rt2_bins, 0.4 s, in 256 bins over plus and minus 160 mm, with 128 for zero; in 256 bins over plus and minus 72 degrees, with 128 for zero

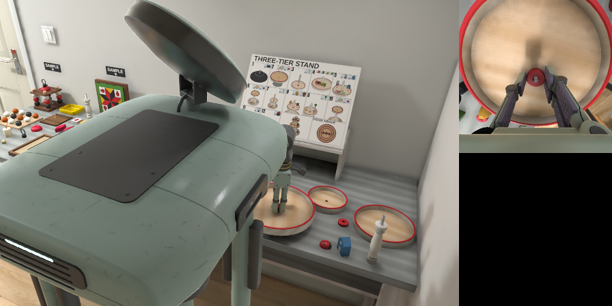R 547 -82 65, 0 0 -100, -87 -50 0, 34. Base. Camera -429 -346 816, 79 36 -49, 42 -91 1

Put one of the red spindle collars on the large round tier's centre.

0 128 128 128 128 128 128 151 128 128 128
